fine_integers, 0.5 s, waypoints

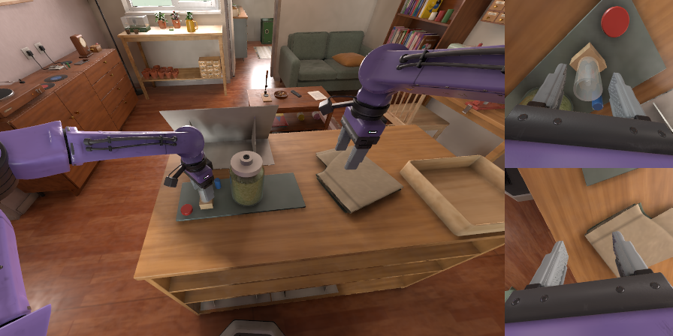R 518 -231 1100, 0 -1 -100, 100 5 0, 64. L 516 184 926, 0 0 -100, 67 74 0, 61. Base. Head 2 46. Camera 131 3 1438, 70 3 -72, 4 -100 0
51752,-23107,110001,21629,22750,-98,6433,51641,18395,92602,11221,29335,-30,6095,0,0,0,404,7978

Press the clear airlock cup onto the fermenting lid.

51727,-23107,110008,21629,22749,-97,6433,51638,18397,92367,11222,29345,-16,0,0,1,-1,387,7978
